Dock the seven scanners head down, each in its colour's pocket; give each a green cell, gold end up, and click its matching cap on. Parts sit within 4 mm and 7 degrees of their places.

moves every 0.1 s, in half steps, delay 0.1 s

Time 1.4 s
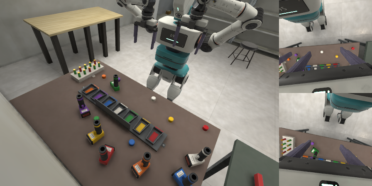C545 R515605478500600500584500445128e473551539 L575588441500600500584500445128e648538440

B500500477
L497500501 B500500462
B500500448
R499500502 B500500438
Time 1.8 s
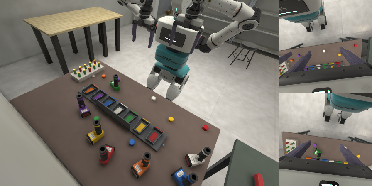C545 R511605484500600500579500438128e473551546 L567588442500600500579500438128e642538437

B500500433
R499500502 B500500432
B500500434
B500500441
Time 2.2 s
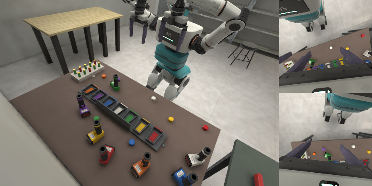C545 R502605502500600500564500423128e478551569 L549588449500600500564500424128e622538428

B500500452
B500500466
B500500482
R501500498 B504500495
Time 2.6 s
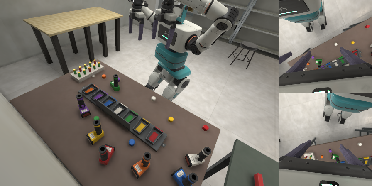C545 R499605514500600500553500415128e486551587 L538588455500600500554500416128e604538425

R502500496 B515500501
L499500497 B530500501
B544500500
B553500500
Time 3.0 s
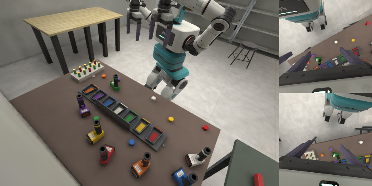C545 R490605507500600500554500416128e476551580 L529588449500600500554500416128e595538418

B556500500
B553500499
B545500499
B533500500
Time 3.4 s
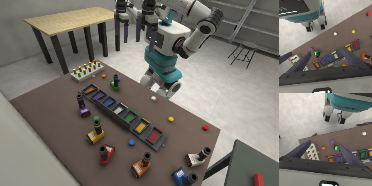C545 R469606495500600500553500415128e456551568 L509588436500600500554500416128e575538406

B518500500
B509500504
B515500516
R500498500 B529501530
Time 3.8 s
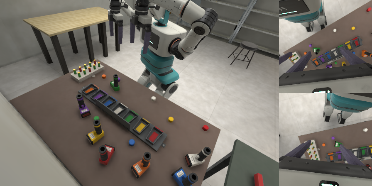C545 R465605490500600500555500417128e449551562 L505588432500600500555500417128e571538402

L495504493 B540501538
B539501536
B528501525
B511500510
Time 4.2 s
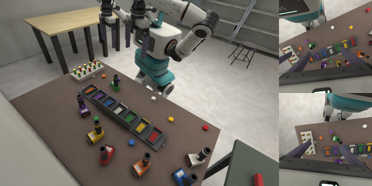C545 R454606472500600500563500422128e435551545 L500589418500600500563500422128e570538397

hold
L502498505
hold
hold
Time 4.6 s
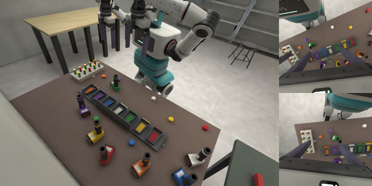C545 R454605471500600500563500423128e432551542 L500588418500600500563500423128e570538396

hold
hold
hold
L498502499
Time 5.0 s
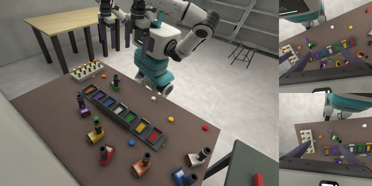C545 R454605471500600500563500423128e432551542 L500588418500600500563500423128e570538396

L494502495501500503500
L488504492504500506500
L484506488505500509500
L478508485505500513500
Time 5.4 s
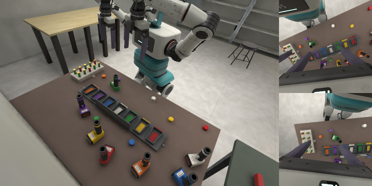C545 R454605471500600500563500423128e432551542 L498589417497600502563503423128e570539395

L474508481506500516500
L468508475506500519500e510530469
L463508471507500521500
L460510463508498524500
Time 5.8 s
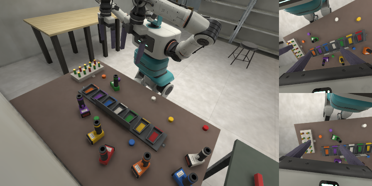C545 R454605471500600500563500423128e432551542 L491591411482598507562517423128e573546388

L458510458508498529500
L456510449507496530500e526550466
L455508442507494532500e526556466
L457506432505492536500e531560468
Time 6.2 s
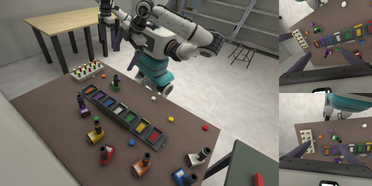C545 R454605471500600500563500423128e432551542 L483593402464592512559532426128e577553383

L460506423502490537500e538562472
L465506412500488538500e543564476
L473506400497486538500e549566482
L485506388494482539500e555570487
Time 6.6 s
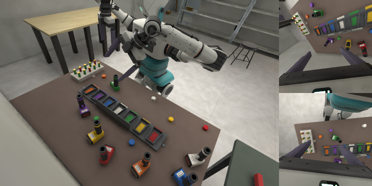C545 R454605471500600500563500423128e432551542 L474595381436576508552551431128e587570375

L498504377491480540500e563572495
L514506367486476538500e565572503
L532508360481472535500
L554506357475470532500
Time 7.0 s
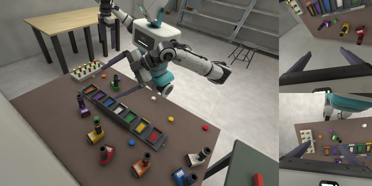C545 R454605471500600500563500423128e432551542 L475596356419558492548558435128e597582375

L577504355470470530500
L601504351461466525500
L610502351453464519500
L595496368446468511500
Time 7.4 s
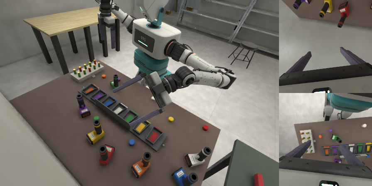C545 R454605471500600500563500423128e432551542 L497597320416530455554549431128e618596385

L560494396445478504500
L523496429446492501500
L500504460449502495500
L485516486451512492500
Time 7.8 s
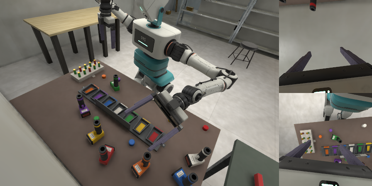C545 R454605471500600500563500423128e432551542 L505596303420509441559523423128e620598387

L476530508452520488500
L473544529456528485500
L468550547458536482500
L463554562460544478500
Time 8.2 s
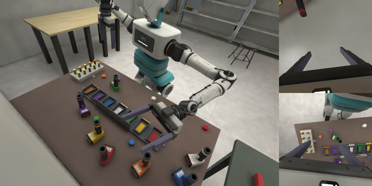C545 R454605471500600500563500423128e432551542 L499605308409499458542484411128e617598384

L464538565460544481500
L466516561462544482500
L470500552463544480500
L477496542463542475500
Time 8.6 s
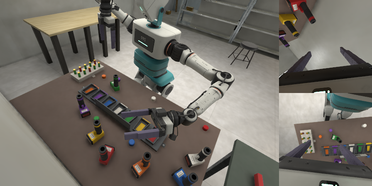C545 R454605471500600500563500423128e432551542 L491610321401505490507454411128e612597380

L490502531465536472500
L505512518468532465500
L518524504471526459500
L532536489473518456500
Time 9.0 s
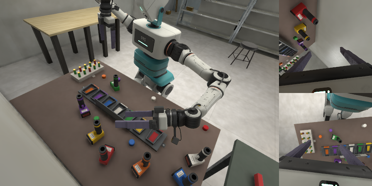C545 R454605471500600500563500423128e432551542 L491612326404527509476438426128e606595377

L547544476472512453500
L561546465470510452500
L571548459469508454500
L580550454471506455500
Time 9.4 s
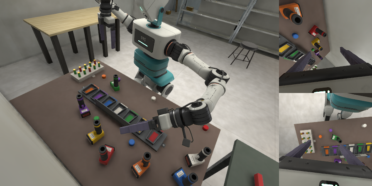C545 R454605471500600500563500423128e432551542 L505622319423564507444438445128e600591375

L585546453473504456500
L588540452476502457500
L590532453478500458500e495498497
L591526455480500459500e495502497
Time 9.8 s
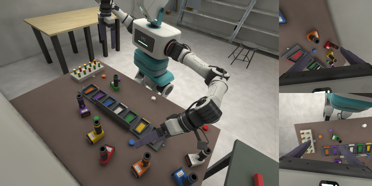C545 R454605471500600500563500423128e432551542 L521630310444583496426449456128e599589374

L592520458483498461500e495502497
L590510461486496464500
L588506465488494465500
L584502470490494466500
